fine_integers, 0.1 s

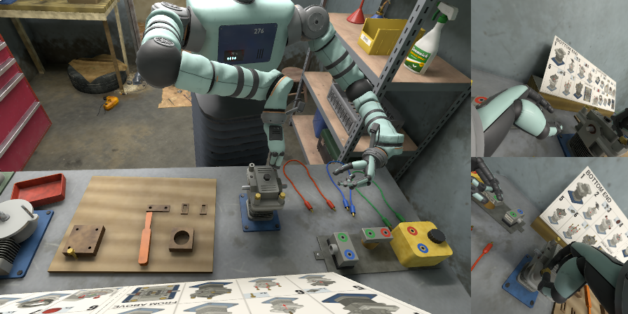R 453 -23 161, 0 1 -100, 95 -30 -1, 1, tips 15 29 90, 15 49 92, 6 36 56. L 541 136 156, -20 -95 -26, -98 21 0, 12, tips 13 -22 104, 13 -56 105, 5 -37 62. Base. Camera 871 -292 678, -65 24 -72, 29 96 6
45269,-2265,16053,-25242,-18529,-76,136,1534,2883,8970,1509,4938,9206,554,3620,5554,54134,13596,15646,12214,-15064,9387,1157,1272,-2233,10416,1288,-5642,10533,549,-3659,6238,0,0,0

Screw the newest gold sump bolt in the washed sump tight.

45254,-2165,16063,-26289,-17163,14,274,1536,2733,8972,1508,5090,9209,553,3620,5653,54169,13641,15630,12222,-15068,9380,1189,1286,-2244,10436,1248,-5599,10510,542,-3665,6256,5,11,4
